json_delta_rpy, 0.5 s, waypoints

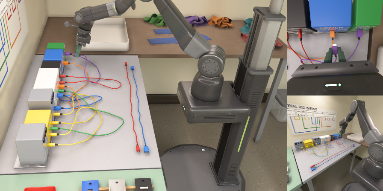R 689 -302 890, 30 3 -95, 6 -100 -1, 17. Base. Camera 564 1259 1689, -13 -82 -56, -99 11 6

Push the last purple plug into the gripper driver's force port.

{"arm": {"position": {"x": 35.1, "y": -29.2, "z": -43.1}, "rotation": {"roll": -0.3, "pitch": -0.2, "yaw": -3.6}, "grip": 0.00}, "base": {"forward": -0.1, "left": 0.0, "turn_left": 0.0}}
